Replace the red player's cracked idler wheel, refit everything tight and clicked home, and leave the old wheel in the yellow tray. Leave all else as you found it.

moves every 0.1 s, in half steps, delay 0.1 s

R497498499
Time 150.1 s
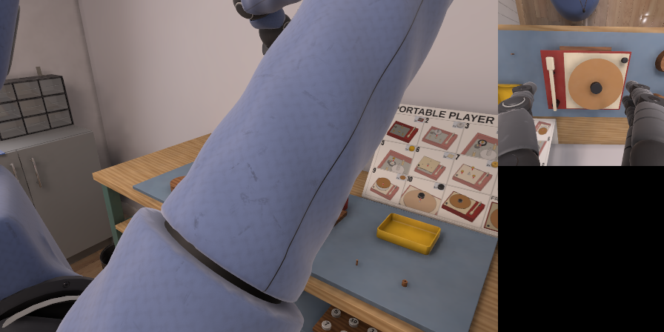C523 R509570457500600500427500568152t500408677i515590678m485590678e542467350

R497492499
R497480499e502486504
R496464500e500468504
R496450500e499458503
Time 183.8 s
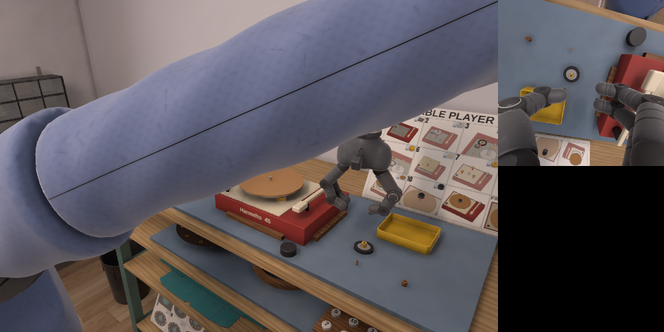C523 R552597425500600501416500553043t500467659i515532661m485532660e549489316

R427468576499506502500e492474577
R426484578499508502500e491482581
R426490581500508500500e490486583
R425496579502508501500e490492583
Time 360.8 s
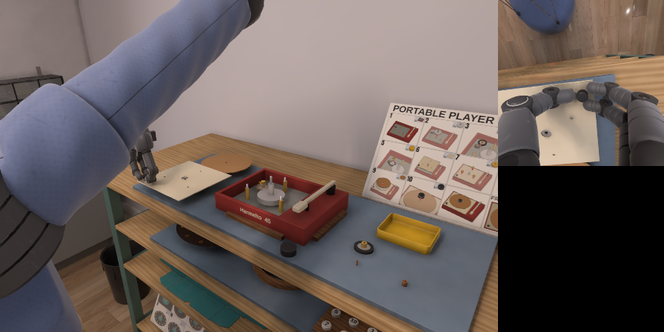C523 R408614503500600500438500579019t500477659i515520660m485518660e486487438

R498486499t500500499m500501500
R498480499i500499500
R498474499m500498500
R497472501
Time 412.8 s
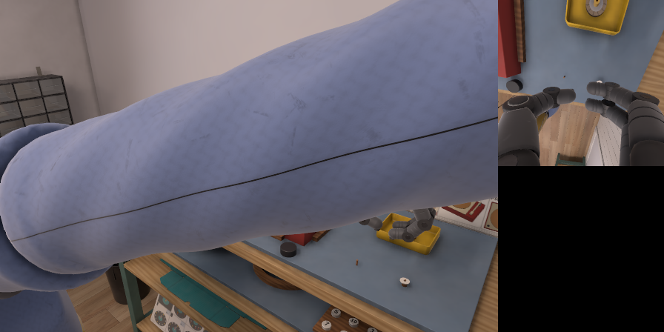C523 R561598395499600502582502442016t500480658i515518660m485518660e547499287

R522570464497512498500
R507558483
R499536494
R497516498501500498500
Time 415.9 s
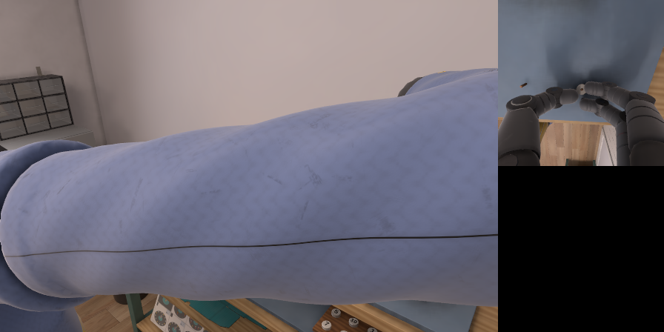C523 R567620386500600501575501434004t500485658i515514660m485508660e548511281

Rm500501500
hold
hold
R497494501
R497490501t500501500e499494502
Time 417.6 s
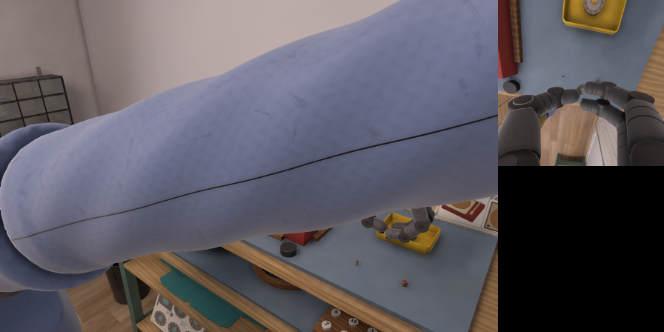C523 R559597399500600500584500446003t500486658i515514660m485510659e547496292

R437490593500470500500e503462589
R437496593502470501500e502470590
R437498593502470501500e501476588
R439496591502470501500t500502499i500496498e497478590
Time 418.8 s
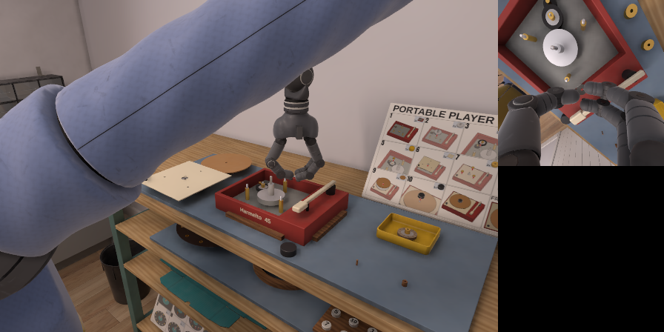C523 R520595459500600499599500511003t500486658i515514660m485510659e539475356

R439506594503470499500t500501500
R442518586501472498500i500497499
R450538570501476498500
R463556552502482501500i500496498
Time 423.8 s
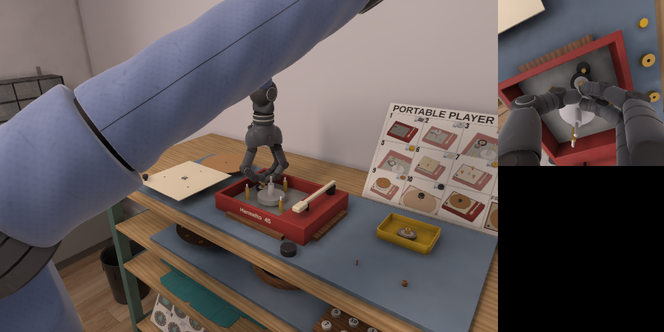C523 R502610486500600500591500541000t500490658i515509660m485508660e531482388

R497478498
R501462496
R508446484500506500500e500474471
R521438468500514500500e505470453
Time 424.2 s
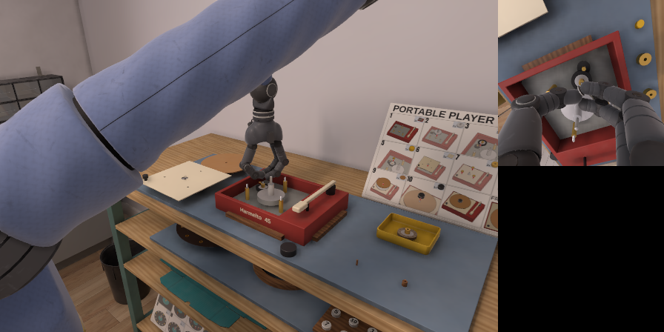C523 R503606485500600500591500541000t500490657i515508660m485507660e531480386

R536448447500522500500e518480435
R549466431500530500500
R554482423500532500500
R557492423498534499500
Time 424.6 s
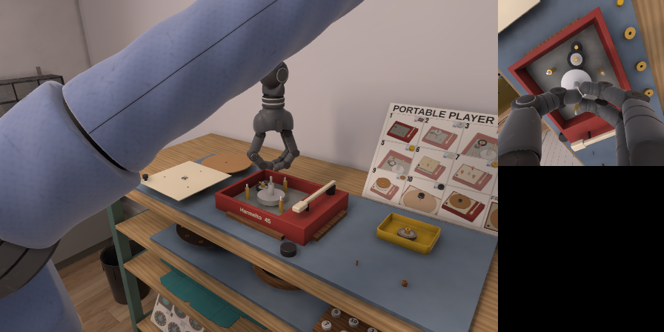C523 R510596475500600500597500526000t500490657i515508660m485507660e534475372

R555498422498534499500
R553498422498532499500e528514420
R554496420498532499500e523512419
R555496422498534499500e522516418
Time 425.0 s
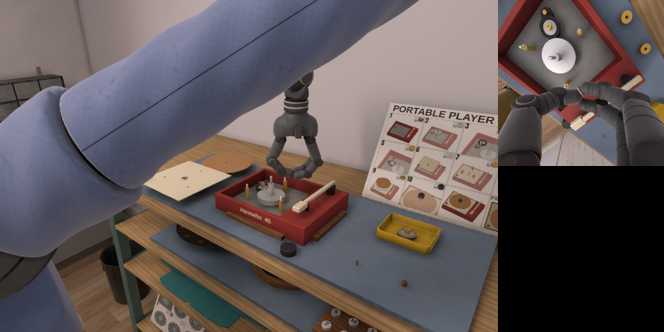C523 R523595458500600501600500501000t500490657i515508660m485507660e541477353

R555498422498534499500e522522418
R555498422500534500500e519524419
R555500422499534502500e516524419
R554506423497532501500e514528425
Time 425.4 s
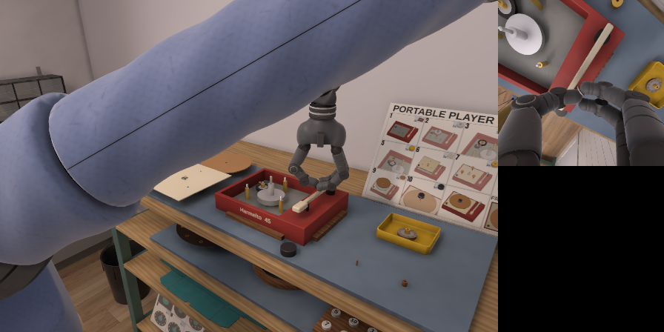C523 R536595441500600501597500475000t500490657i515508660m485507660e546481334

R553516425498532499500e513532427
R551526428498530499500
R546544432498528499500
R538560444498524499500
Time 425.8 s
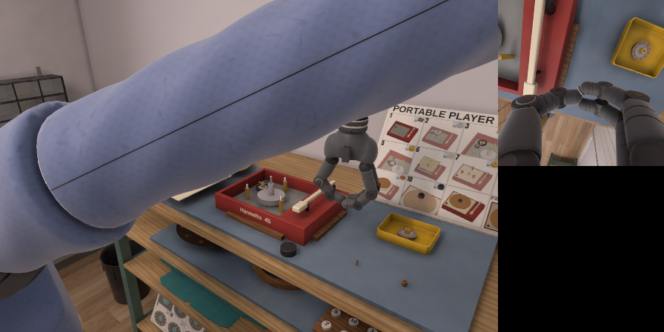C523 R548599425499600501588501453000t500490657i515508660m485507660e548488318

R526570462499516497500
R515570478499510497500e512536489
R504558491
R498542499
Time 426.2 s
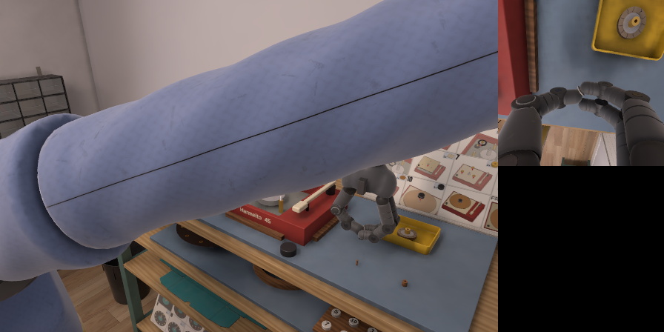C523 R555614416500600500581500442000t500490657i515508660m485507660e551497311

R497522501
hold
R497496498
hold
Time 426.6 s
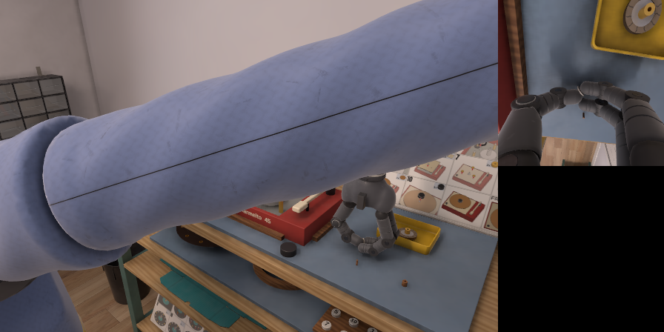C523 R556620415500600500581500441000t500490657i515508660m485507660e552499312

R497496501
hold
R496496502
R496496502
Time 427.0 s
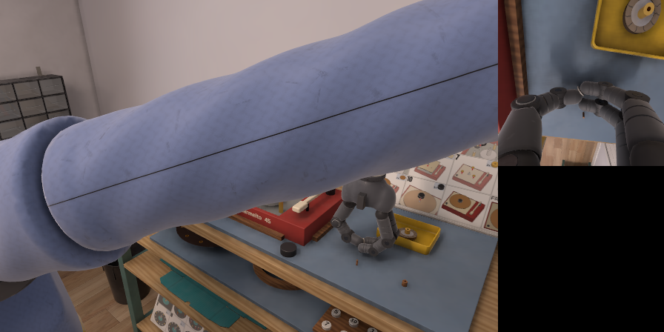C523 R556620415500600500581500441000t500490657i515508660m485507660e552499311

hold
R497496501
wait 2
R496498499500500493500
R496500499501500484500
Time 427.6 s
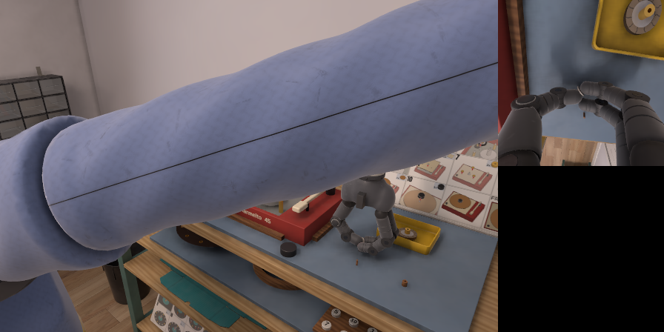C523 R555619416500600500581500441000t500490657i515508660m485507660e552499312

R493502500502500475500
R493504500502500472500
R494504501501500477500
R497504501
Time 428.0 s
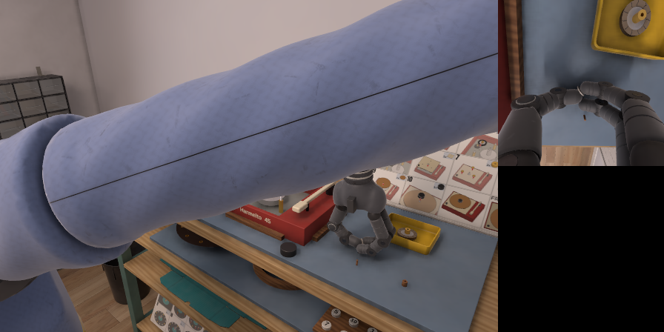C523 R555620416516599501580488441000t500490657i515508660m485507660e552498313

R497506498
R498506499
R497504501
R497496501
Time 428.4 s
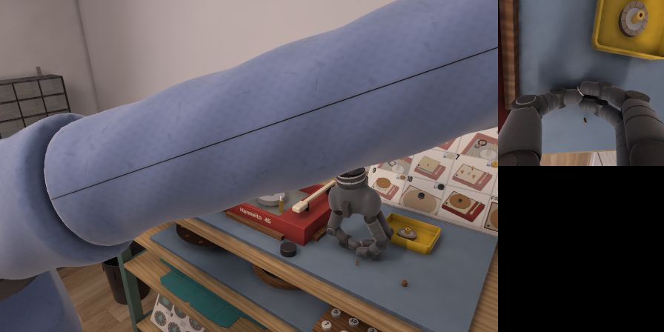C523 R555622416521598502579484441000t500490657i515508660m485507659e552498315

hold
hold
hold
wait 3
Rt500499500i500501500m500501500
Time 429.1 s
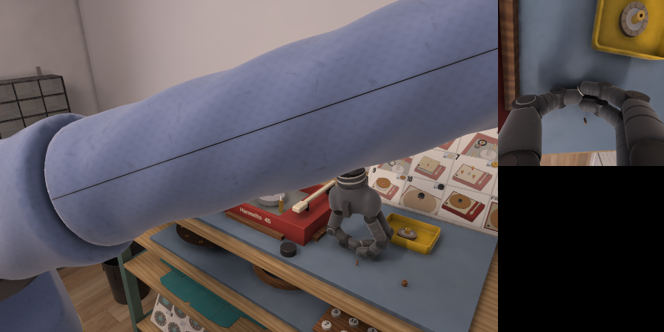C523 R555622416521598502579484441000t500490657i515508660m485507659e552498315

Rt500494501i500506501m500507501
Rt500488501i500512501m500513501
Rt500488501i500512501m500513501
Rt500490502i500509500
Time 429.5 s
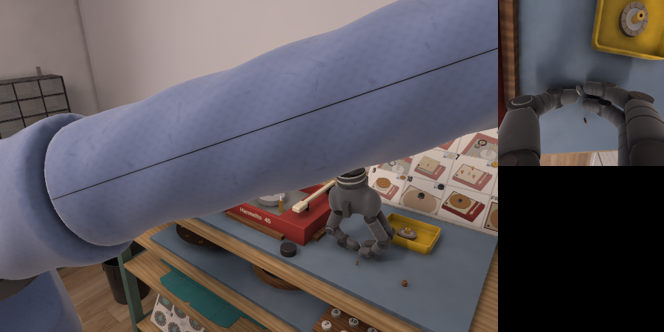C523 R555622416521598502579484441009t500483658i515515660m485515660e552498315

Rt500493502
Rt500494501
hold
Rt500495502
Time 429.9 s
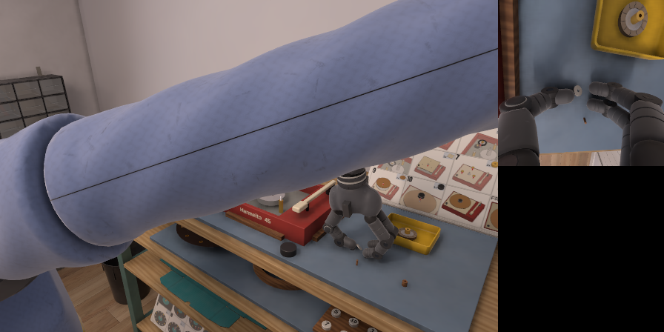C523 R555622416520598502579484441022t500477658i515522660m485521661e552498315

hold
hold
hold
hold
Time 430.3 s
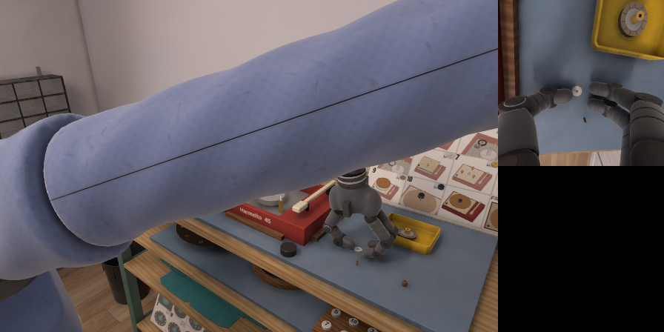C523 R555622416520598502579485441023t500476658i515522660m485521661e552498314

R496498499t500497503
R497496501498500503500
R497492501498500511500t500498503
R499486502499500516500
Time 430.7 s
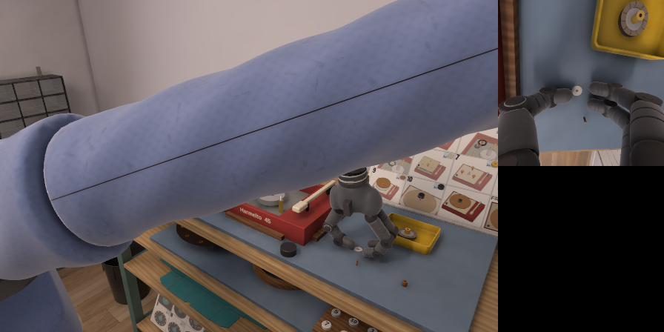C523 R555621416518598501580486441024t500475659i515522660m485521661e552498315

R500480500499500519500t500501500
R500478500499500519500t500503498
R500482500499500519500
R500488500498500513500
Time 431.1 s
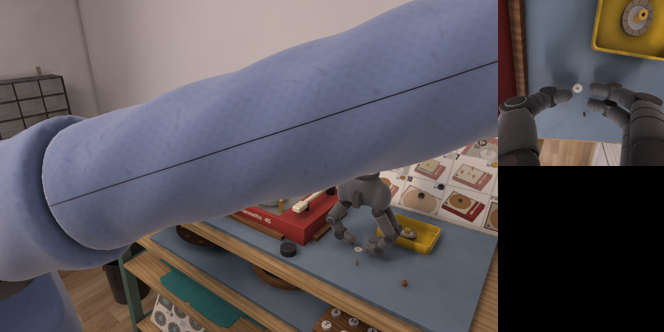C523 R555618416505600500581497442024t500475660i515522660m485521661e552499312

R498492499
hold
hold
hold
hold
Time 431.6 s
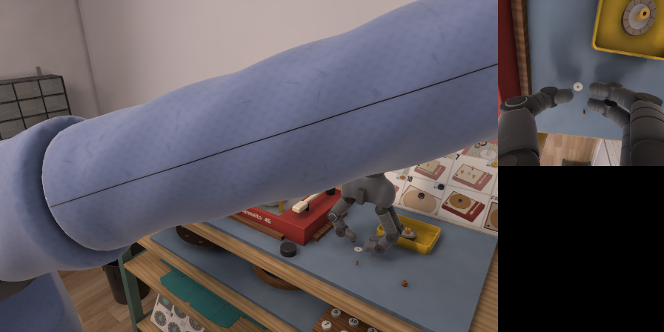C523 R555617416500600500581500442023t500476659i515522660m485521661e552499312

hold
R498498499
hold
R497498498
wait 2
Ri500499500m500499500
R493500500t500502499i500498499m500497499
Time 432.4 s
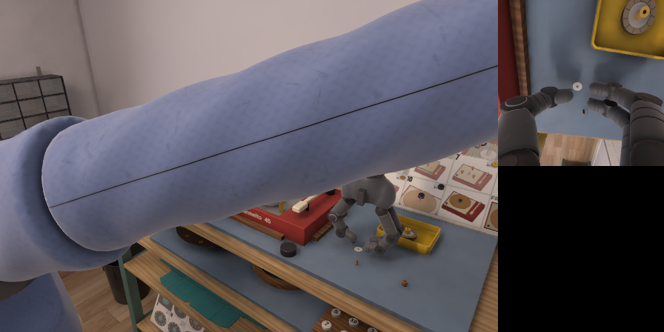C523 R555618415500600500581500441023t500476659i515522660m485521661e552499311

R491504499t500500499i500499500m500499500
R489504498t500502499i500498499m500498499
R488504499t500500501i500499500m500500499
R488506499t500502500m500498499
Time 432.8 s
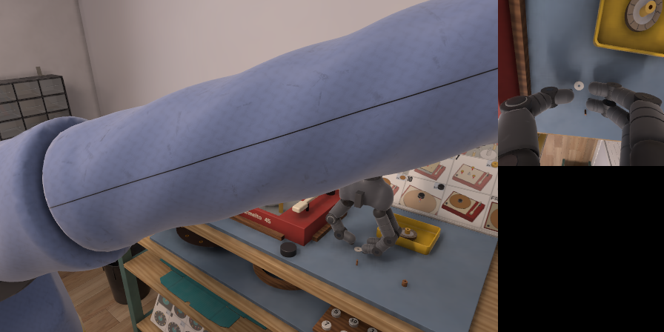C523 R554619415500600500581500441020t500478658i515520660m485519660e553500311

R493506500i500499499
R498506499t500501500i500499500m500501500
R498506499
R497506501i500500501
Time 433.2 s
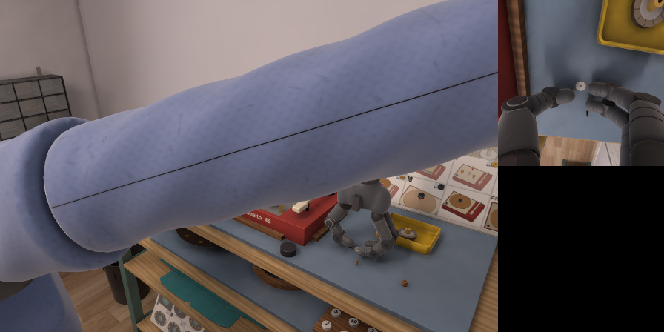C523 R553621415500600499581499441018t500479658i515519659m485519659e553501312

R497504501
R497506501
R496506499
R496506499
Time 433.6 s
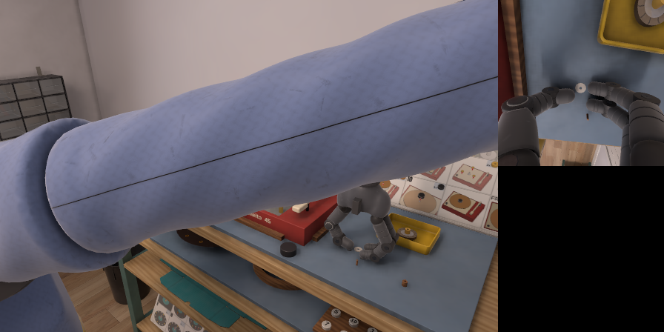C523 R553623415500600500581499441019t500479658i515520660m485520660e553502312

R498496499
R498496499m500500501
hold
hold
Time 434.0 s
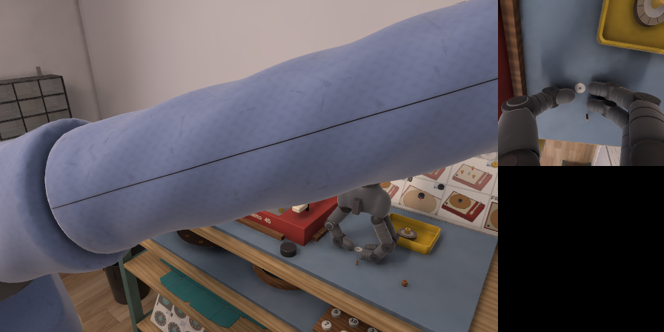C523 R553623415500600500581499441019t500479658i515520660m485520660e553502312

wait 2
R494498501t500505500i500495500m500495500
R495498504
Ri500495500m500495500
Rt500503500i500495500m500495500
Rt500503500i500495500m500495500
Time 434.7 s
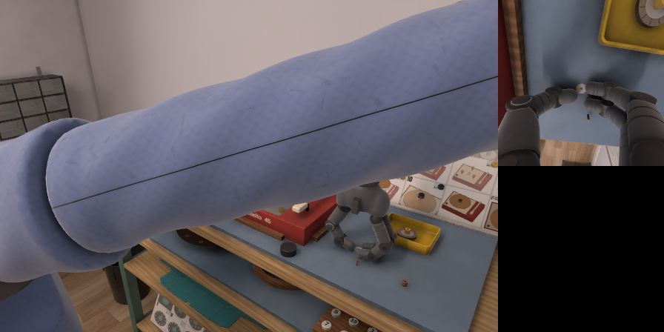C523 R553623415500600500581499441010t500483659i515516660m485515660e553502312

Rt500498500i500499500m500495500
Rm500495500
Rt500500499i500499499m500498500
Rt500503499i500497499m500500499
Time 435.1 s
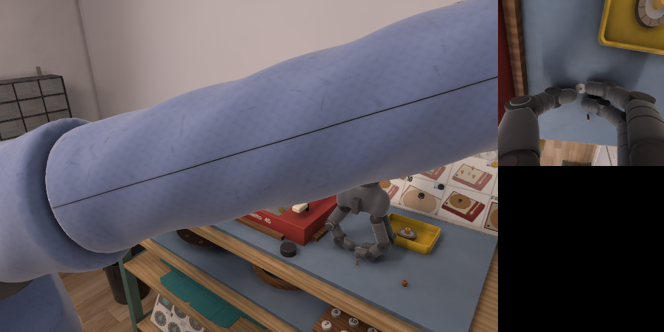C523 R553623415500600500581499441008t500482659i515515660m485510660e553502312

Rt500505499m500500499
Ri500496499
Rt500504498m500499499
hold
R497498501
R497494501
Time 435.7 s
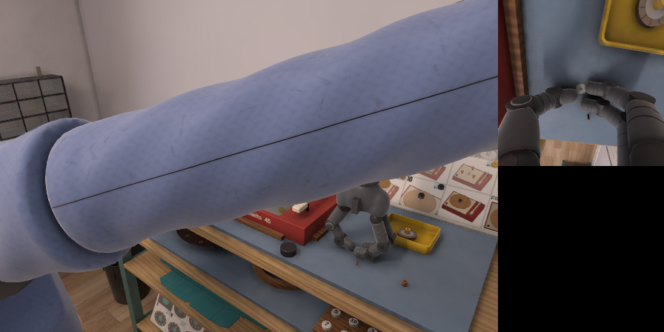C523 R553622415500600500581499441006t500484659i515515661m485509659e553502312

R498488499
R498484499
R497482501
R497480501
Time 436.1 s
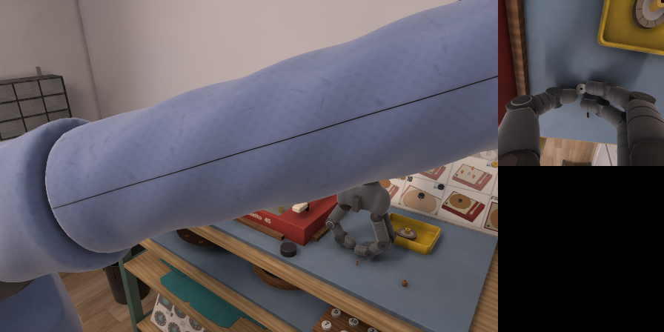C523 R553621415500600500581500441006t500484659i515516661m485509659e553501312

R497482501
hold
hold
hold
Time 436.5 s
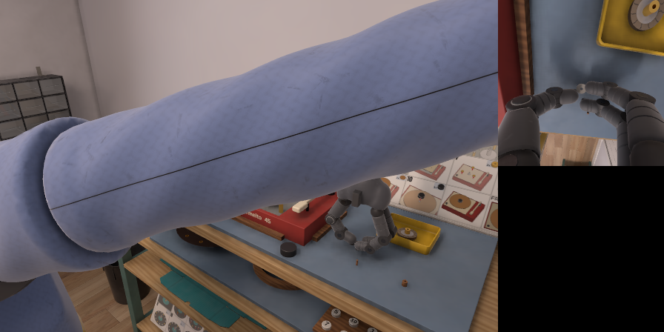C523 R553618415500600500581500441006t500484658i515516661m485509659e553500311

R497476501
R495452504500498500500t500502499i500494497
R486428514500494500500e489468505
R475418529500488500500e485456522
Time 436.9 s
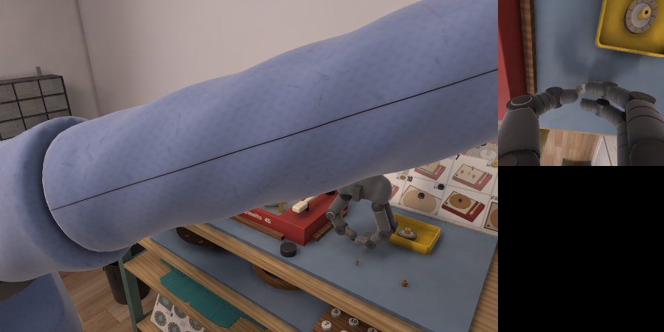C523 R553614416500600500581500442006t500484659i515515661m485509659e552499311

R459420554500478500500e486452546
R445434574500470500500e486454570
R439456587499464502500e488460589
R434474591499460502500e488468596
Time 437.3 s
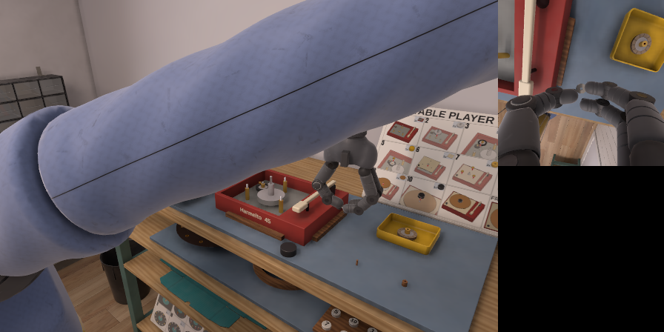C523 R545598426500600500589500455006t500484659i515515661m485509659e549488320

R432486594500460500500e486476599
R430492593500460500500e485482598
R429496595502460501500e482484599
R431498596502460501500e478486596
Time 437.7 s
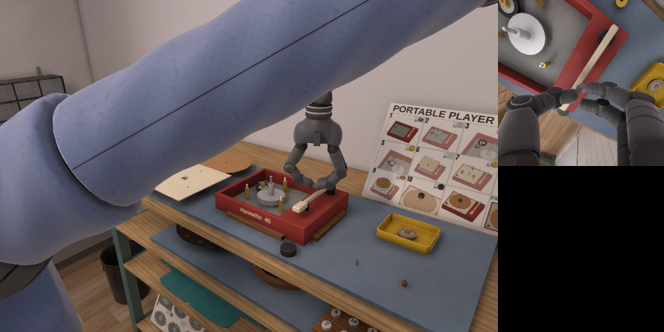C523 R531595447500600499599500484006t500484659i515515661m485509659e545481342

R431496596502460501500e473490600
R429498595502460501500e470492598
R433504592503460499500e470496595
R434512591503462499500e468502594
